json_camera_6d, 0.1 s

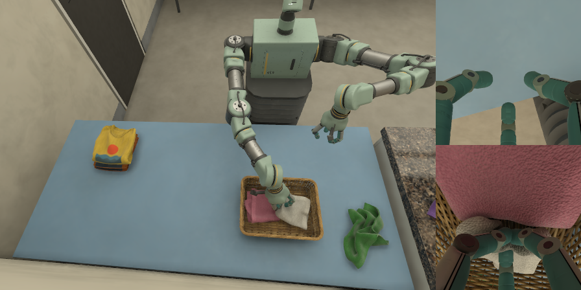R 265 250 976, 34 61 71, 56 -74 36, 3, tips 0 -2 145, 1 7 146, -19 7 143. L 445 -40 963, 7 49 87, -99 12 1, 41, tips 0 29 147, 25 -14 147, -24 -14 147. Base. Camera 1835, -7 -49 -87
{"right": {"position": [0.265, 0.250, 0.976], "rotation": [-0.752, -0.277, 0.598, 0.563, -0.742, 0.364], "gripper": 0.003, "thumb": [0.000, -0.002, 0.145], "index": [0.001, 0.007, 0.146], "middle": [-0.019, 0.007, 0.143]}, "left": {"position": [0.445, -0.040, 0.963], "rotation": [0.098, 0.862, -0.497, -0.993, 0.120, 0.012], "gripper": 0.041, "thumb": [0.000, 0.029, 0.147], "index": [0.025, -0.014, 0.147], "middle": [-0.024, -0.014, 0.147]}, "base": [0.000, 0.000, 0.000]}

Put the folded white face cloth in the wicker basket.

{"right": {"position": [0.264, 0.251, 0.979], "rotation": [-0.756, -0.284, 0.590, 0.565, -0.738, 0.369], "gripper": 0.036, "thumb": [0.000, 0.025, 0.124], "index": [-0.032, -0.019, 0.108], "middle": [0.013, -0.008, 0.120]}, "left": {"position": [0.444, -0.040, 0.963], "rotation": [0.098, 0.862, -0.498, -0.993, 0.120, 0.013], "gripper": 0.042, "thumb": [0.000, 0.028, 0.147], "index": [0.025, -0.015, 0.147], "middle": [-0.025, -0.014, 0.147]}, "base": [0.000, 0.000, 0.000]}
